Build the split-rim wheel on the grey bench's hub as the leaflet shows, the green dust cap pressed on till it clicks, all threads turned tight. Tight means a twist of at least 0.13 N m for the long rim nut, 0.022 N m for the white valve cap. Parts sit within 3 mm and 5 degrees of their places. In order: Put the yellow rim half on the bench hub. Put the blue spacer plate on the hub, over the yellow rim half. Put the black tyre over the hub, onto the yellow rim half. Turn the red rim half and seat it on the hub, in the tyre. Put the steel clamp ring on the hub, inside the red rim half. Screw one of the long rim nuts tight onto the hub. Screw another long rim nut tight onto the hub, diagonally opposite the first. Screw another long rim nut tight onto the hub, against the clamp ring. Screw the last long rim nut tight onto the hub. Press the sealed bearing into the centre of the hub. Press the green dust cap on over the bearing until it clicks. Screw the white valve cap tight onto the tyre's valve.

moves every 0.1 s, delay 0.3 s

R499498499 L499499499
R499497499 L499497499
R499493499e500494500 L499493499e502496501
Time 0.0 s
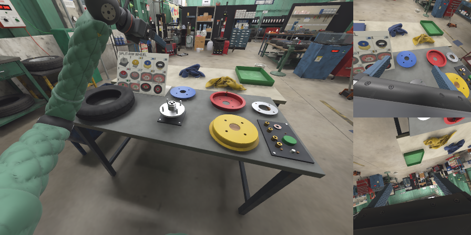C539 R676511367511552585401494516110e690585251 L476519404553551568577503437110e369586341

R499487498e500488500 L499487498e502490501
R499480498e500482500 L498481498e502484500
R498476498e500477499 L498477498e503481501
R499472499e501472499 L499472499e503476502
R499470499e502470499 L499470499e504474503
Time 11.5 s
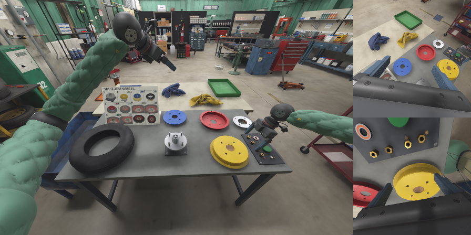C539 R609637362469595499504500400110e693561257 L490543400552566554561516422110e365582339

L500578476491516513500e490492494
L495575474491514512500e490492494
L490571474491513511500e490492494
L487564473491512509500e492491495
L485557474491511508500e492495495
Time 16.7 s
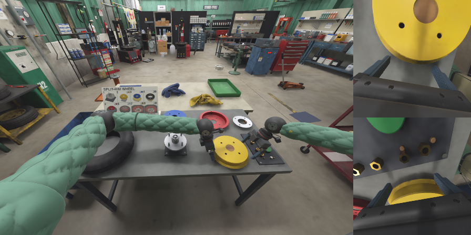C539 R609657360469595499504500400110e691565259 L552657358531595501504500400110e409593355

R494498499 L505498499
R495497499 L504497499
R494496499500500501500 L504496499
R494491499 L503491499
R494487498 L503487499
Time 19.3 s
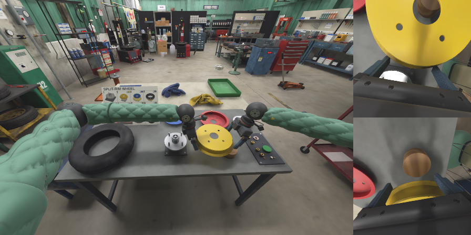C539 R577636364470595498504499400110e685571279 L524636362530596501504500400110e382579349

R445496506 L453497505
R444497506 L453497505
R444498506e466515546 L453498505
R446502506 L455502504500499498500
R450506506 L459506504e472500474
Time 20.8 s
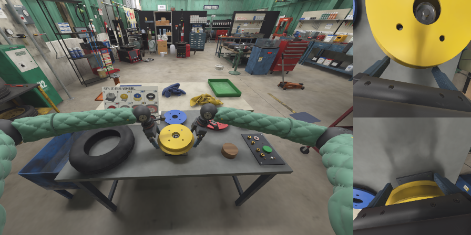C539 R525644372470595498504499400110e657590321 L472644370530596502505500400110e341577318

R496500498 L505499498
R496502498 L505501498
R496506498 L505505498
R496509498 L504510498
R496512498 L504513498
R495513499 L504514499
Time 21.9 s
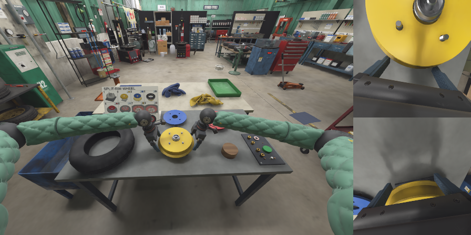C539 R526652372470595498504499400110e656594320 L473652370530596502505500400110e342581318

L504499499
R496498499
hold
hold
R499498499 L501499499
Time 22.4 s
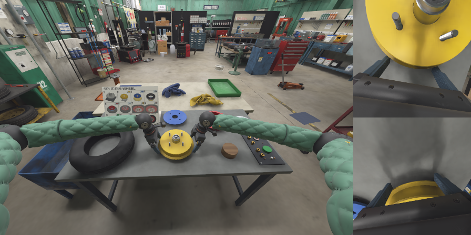C539 R526656372470595498504499400110e656596319 L473656370530595501505500400110e342584318

R503497500 L497498499
R508496500 L492497498
R513494500 L487494498e493495494
R511487500 L488487499e494491496
R508478503500499500500 L492478501
R503468510500497500500e498485509 L497469505500498500500
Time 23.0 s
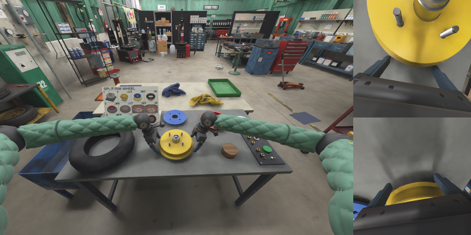C539 R528656372469595499504500400110e657595318 L471656369531595501505500400110e341583316

R498464518500495500500 L500464510500495501500
R493467528500492499500 L503467517500492501500
R491475538500490499500 L505475523500489501500
R490485545500488499500 L506486527500488501500
R490492550501487499500 L507492529500487501500
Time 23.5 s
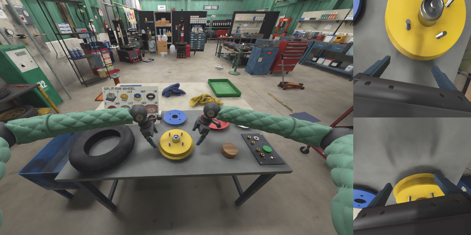C539 R530642378469595497510500400110e659589319 L468642373530595503509500400110e338577316

R489496551501486499500 L507495530500486501500e517498518
R488496551501486499500 L507496530500486500500
R489497551501486499500 L507497530500486500500
R489498550501487500500 L507499529500486501500
R490499548501487500500 L507499528501487501500
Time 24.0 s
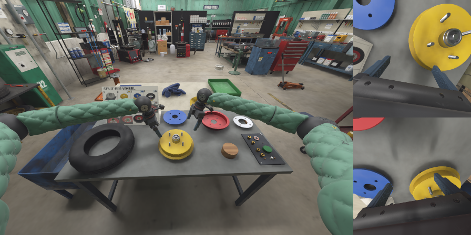C539 R525637402472596490532500405110e646587333 L472637387527596509532500405110e345574322

R490500544501488500500e458495527 L507500526501488500500
R491501542500489500500e457496525 L506501524501488499500
R491500542500489500500 L506501524501488499500
R491503541500489500500 L505501524501489500500
R491502541501489500500 L506501524501489500500
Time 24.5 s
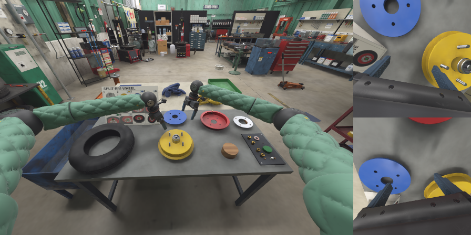C539 R519637426475596484553500415110e627585346 L475638402524596515553500415110e352574329

R492502541501489501500 L506502525501489500500
R492502540501489501500 L506502524501489499500
R492502539500489500500 L506501523501489499500
R492501538500489500500 L505500522501489499500e518503512
R494501530501492500500 L504500517501491500500
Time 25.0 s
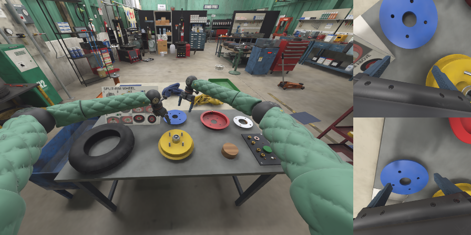C539 R515639448477595479569500427110e606583357 L478639414521596520569500427110e360576334

R496501522501494500500 L503500513501493500500
R499499511 L503499506
hold
hold
hold
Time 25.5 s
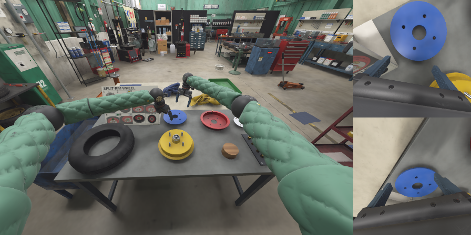C539 R512640464480595475579500439110e582578363 L480640424519595524579500439110e366576338

hold
hold
L502499499
hold
L502498499
hold
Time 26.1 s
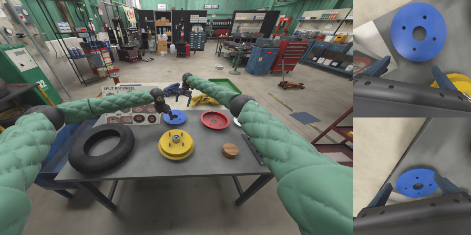C539 R512640465481595475579500439110e580578364 L480640424519595524579500439110e366576338

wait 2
R501507496 L502507498
R501516494 L503516497
R502525492 L504525496
R501527492 L504527497
R501528492 L503527498
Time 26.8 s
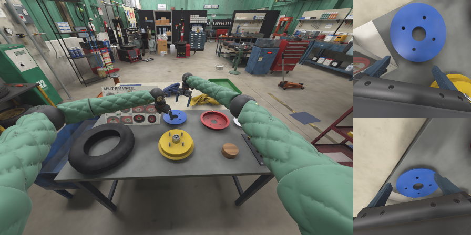C539 R512641464481595476579500439110e580579364 L481641424519595525579500439110e367577339

R500524493 L503523499
R499516494 L504516502
R497508493 L505510504
R496502493 L505503505
R497499493 L504499504
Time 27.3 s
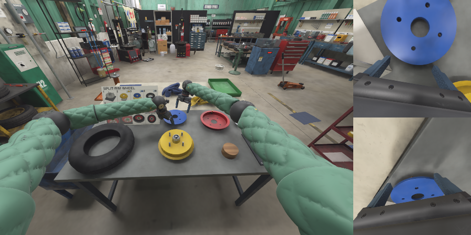C539 R512655461481595475579500439110e581586362 L482654423519595524579500439110e369584338

R496498494500499500500 L504498504
R495497494 L504497504
R495493494 L504492504
R495488493 L504488504
R495485493 L504484503
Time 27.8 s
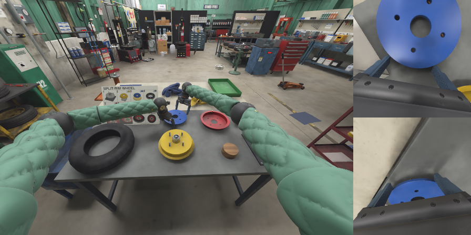C539 R511657460482596477579500438110e583587362 L483657425518595523579500439110e371585339

R495486493 L504484503
R494490493 L504488503
hold
hold
L503495504
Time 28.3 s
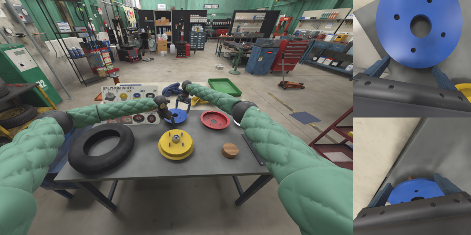C539 R511653460482596477579500438110e584585361 L483654424518596523579500439110e371583339

hold
hold
R495491487 L504488497
R495483480 L504480490e500496501
R496475471 L505472481e495491499
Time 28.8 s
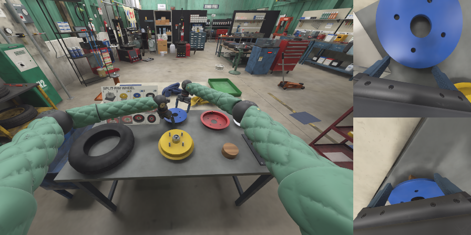C539 R511653460482596477579500438110e584585361 L483653424518596522579500439110e371583339

R496471464 L505469474
R496471458 L506469467
R496472454 L505470464
R496475452 L506472461
R496477451 L505474461
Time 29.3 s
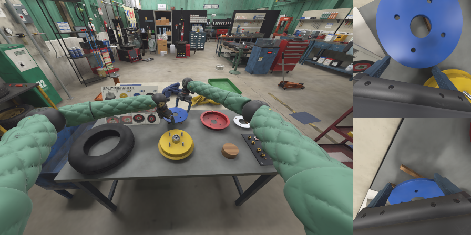C539 R512644450482596478579500438110e595583359 L484644414518596523579500439110e366578338

R496482450 L505480460e491496494
R495485448 L505483457e490497493
R496490446 L505489456e492502493
R496493446 L505492456e493504493
R496497445497498502500 L505495455501500498500e493506493
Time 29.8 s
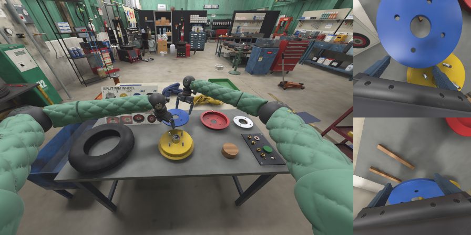C539 R512633428483596478579500438110e613581354 L484634393517596523579501439110e359574333

R496498446 L506496456e494506494
R496499449 L505499459e496507495
R496500453 L505499464502500498500
R495502458 L504501468
R495503462 L504502473
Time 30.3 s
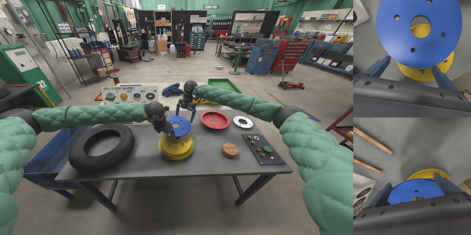C539 R513632405483596477579500439110e626583347 L485632369517596523580500440110e353574330

R495503470 L504502480
R496502476 L504500487
R496500484 L504499495
hold
hold
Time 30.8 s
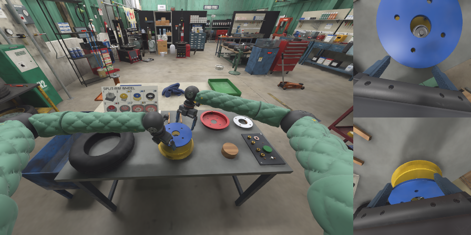C539 R513634390483596477579500439110e633585343 L485634354517596523580500440110e351577328

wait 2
R495499493 L504497503
R495500493 L504498503
R495502494 L504500504
R495505494 L504504504502500498500
R495509494 L504507504e502505500
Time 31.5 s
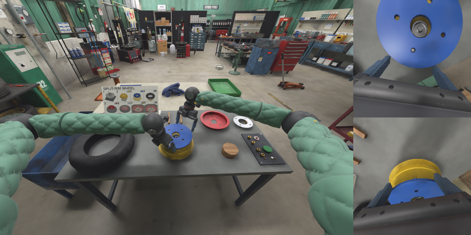C539 R513634388483596477579499439110e634586342 L485634352517596523580500440110e351578328

R495512494 L504510504
R495513494 L504511504
R495513493 L504512504
R495513493 L504511504
R495511493 L503509504
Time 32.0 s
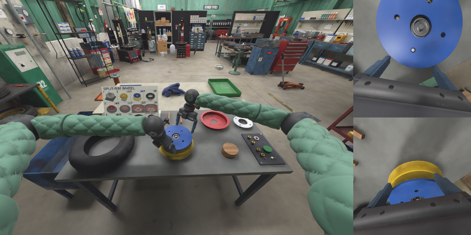C539 R513638388483596477580499439110e634588342 L486638352517596523580500440110e352580327

R495508493 L503506504
hold
R495500493 L504499504
hold
hold
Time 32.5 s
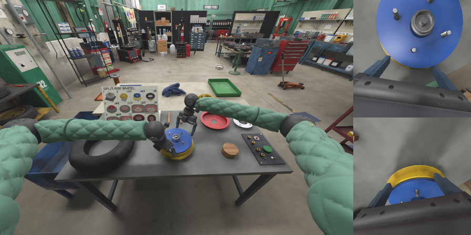C539 R513645388483596477579499439110e633591341 L486645352517596523580500440110e352584326

R497499496 L502499502
R499498499 L500499499
R502497503 L497498494
R506495507499499501500 L493495490
R506489508 L492488490e491492494
R503480506 L491480492500499500500
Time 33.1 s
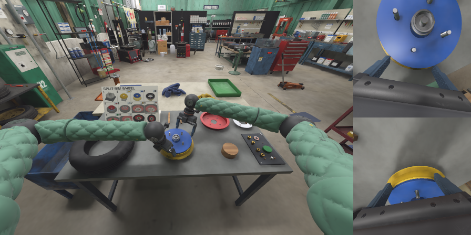C539 R513645389482595476580500439110e634591341 L485645352517595524580501440110e352584326

R496471502501498500500 L488472496500498500500
R489466499503497500500 L481466498500497500500
R479467496505494501500 L470468500499494500500
R472473494506493501500e479489516 L461474501499492500500e471481472
R466481493507491500500 L453482502499491501500e467484465
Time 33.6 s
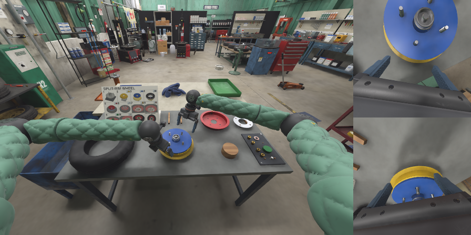C539 R514639392482595475581500441110e634588342 L481638349518595525581500441110e347580323

R462487492508491500500 L449487503499490501500e464486459
R461493492508490500500 L447492503499489500500e466489455
R461495492508490500500 L447494503499489500500
R461496492508490499500 L447497503499489501500
R462498491508490499500 L448498503500490501500
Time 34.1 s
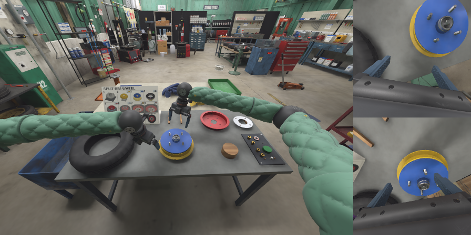C539 R500627389484597484587507452110e625583349 L461627350514596526588500452110e332571308

R462498492508490499500 L448499503500490501500
R462499492508490499500 L448498503500489501500e479490456
R461499492508489499500 L447498503500489501500
R463499492508490499500 L448498503500489500500
R462498492508490499500 L448499503499489500500
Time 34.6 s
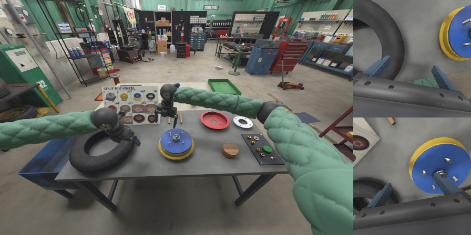C539 R480626386487599495595511470110e609581357 L435626352509596527595499470110e317567282

R461498492508490499500 L447499503500489501500
R462498492508490499500 L448498503500489501500
R464499492507490499500 L450499502500490501500
R465500492507491499500 L453500503500490501500
R466500493507491498500 L455501503500491501500
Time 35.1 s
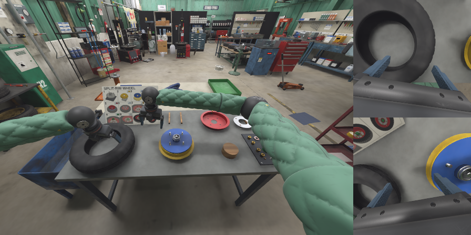C539 R460626383490599506599511489110e591579363 L407626355504596527599499489110e309562259

R468500494507492498500 L456500503501491500500
R470501494506492498500 L458500502501491500500
R470502493506492498500 L458501502501491501500
R470501493506492497500 L459502502501492501500
R471501494506492497500 L460502502501492500500
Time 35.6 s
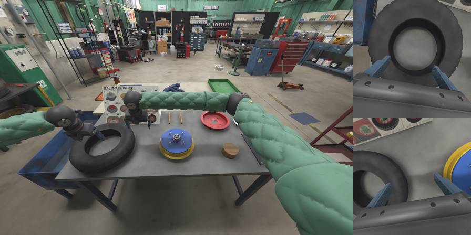C539 R442627380491598517599508506110e574575367 L383627357499596528600500506110e306559243

R472500494506492498500 L461501501501492500500
R478500495505494498500 L469499501501493500500
R484500495503496499500 L478499501500495501500
R492499497 L490499500
R498499499501499500500 L497499500
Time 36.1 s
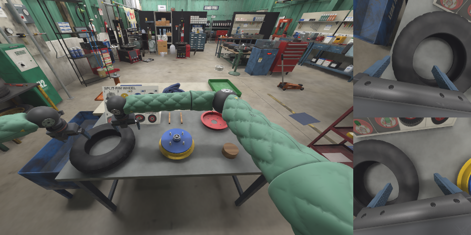C539 R427628377493596526598502521110e558572368 L362628358495596528598499521110e306557232

hold
hold
hold
hold
R502499499 L501498499
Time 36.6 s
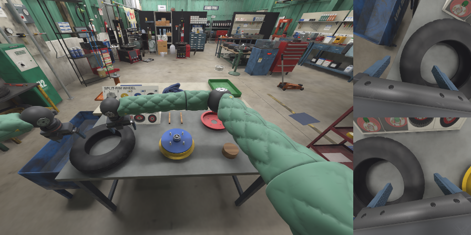C539 R423628376493596528597500525110e553571368 L356629359493596528597500525110e306556230

L502497499
hold
R502498499
hold
hold
R501506499 L501506499
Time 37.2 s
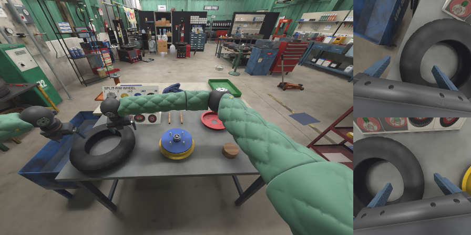C539 R423629376493596528597500525110e553571368 L356628359493596528597500525110e306556230

R501514500 L501515500
R501523500 L501523500
R501525501 L501525501501500500500
R501526500e495521496 L501526499
R501524499 L500524499
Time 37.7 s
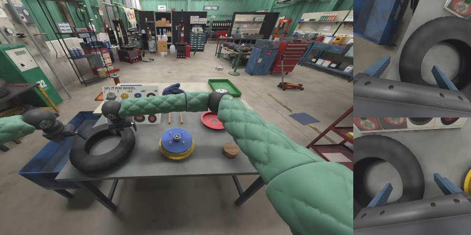C539 R423633376493596528597500525110e553572368 L356633359493596528597500525110e306557231

R501521498 L501520499
R501515499500500500460 L501515499500500500460
R501509499500500501460 L501508499500500500460
R501503499500500501460 L501502499500500500460
R501499499500501500460 L502499499500500500460
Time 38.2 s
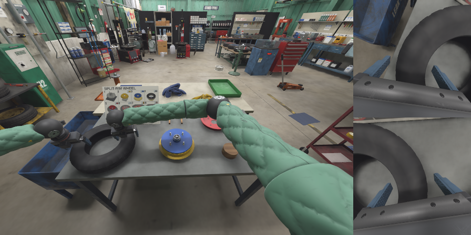C539 R423646376493596528597500525110e553580366 L356646359493596528597500525110e306559234

R502498499500501500490 L501498499500500500490
R502498499500500500490 L501498499500500500490
R502498499500500500490 L501498499500500500490
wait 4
R503493500 L502493499
R504487500 L503487499
R510476500 L508476500
R516467499 L515467499
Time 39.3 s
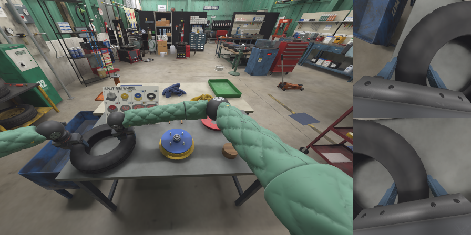C539 R423648376493596528597500524073e553582366 L356648359493596528597500525073e306559235

R526463499 L525464499
R534463500 L533463500
R540464500 L539464502e501501523
R544466501e538489500 L542467502e502501527
R545470501 L544471502e503501530
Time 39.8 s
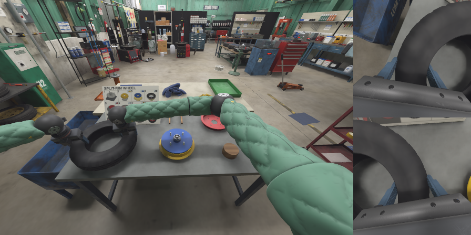C539 R429638376493596528597500524073e559576367 L362638358493596528597500525073e307558235

R545474500 L544474501
R546475500 L545476501
R547477500 L546478501
R548481500 L546481501
R549483500 L547483501e511504543
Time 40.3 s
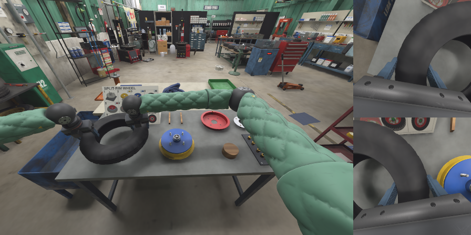C539 R449624377493596528597500524073e579569367 L382624359492596528597500525073e307559247

R549488500 L548488501e513502545
R551491501 L549491502
R551494501 L550494502
R551495501 L549495502
R550496500 L549496501
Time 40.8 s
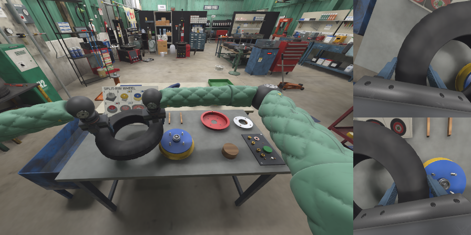C539 R473617378494596529597499524073e603564362 L406617360492596528597500525073e311561267

R551496500 L549496501e524506548
R552496500 L550496501e529505550
R552496500 L551496501e532506550
R551497500 L549497501e533506547
R548498500 L547498501
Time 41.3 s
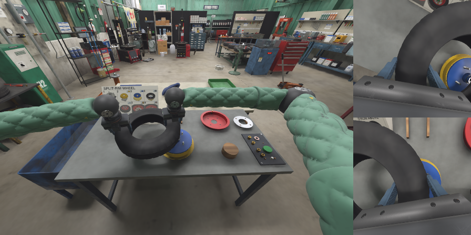C539 R497617379494596529597499524073e627563351 L430617361492596527597500525073e321564292

R543502500 L542502501
R538506500 L537507501
R530511500 L529511501
R524514499 L523514500
R518513499 L516513500e515510513
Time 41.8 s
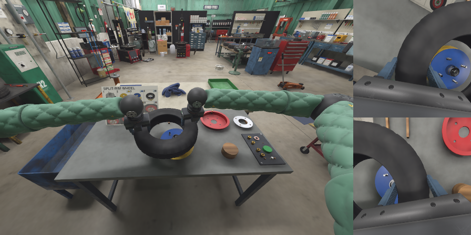C539 R521618379493596529597500524073e647563336 L454618362492596527597501525073e337566315

R512508499 L511508500e511506509
R506502499 L505502500e506502505
hold
hold
hold
